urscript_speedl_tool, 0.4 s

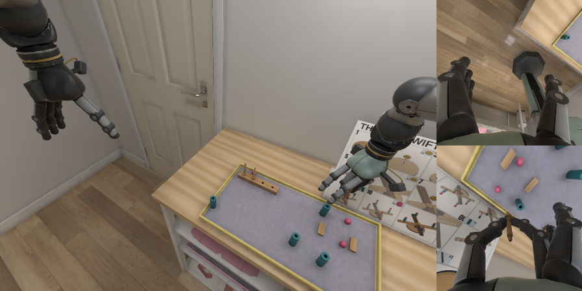R 395 473 365, -5 100 0, -97 -4 -22, 2, tips 0 -11 144, 23 80 144, 0 8 146, -23 78 145. L -316 259 369, 0 100 0, 99 0 -11, 126, tips 0 76 145, 23 -74 147, 0 -74 147, -23 -74 147. Base. Camera 614, 0 64 77, 100 0 0

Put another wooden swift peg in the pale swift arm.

speedl(in_tool([0.109, -0.122, -0.039, -0.02, 0.01, -0.02]), a=5) # right
rq_move(255) # right
set_thumb([0.000, 0.000, 0.000]) # right
set_index([0.000, 0.000, 0.000]) # right
set_middle([0.000, 0.000, 0.000]) # right
set_ring([0.000, 0.000, 0.000]) # right
speedl(in_tool([0.000, 0.001, -0.001, 0.01, 0.00, 0.00]), a=5) # left
rq_move(0) # left
set_thumb([0.000, 0.000, 0.000]) # left
set_index([0.000, 0.000, 0.000]) # left
set_middle([0.000, 0.000, 0.000]) # left
set_ring([0.000, 0.000, 0.000]) # left
set_base([0.000, 0.000, 0.000])
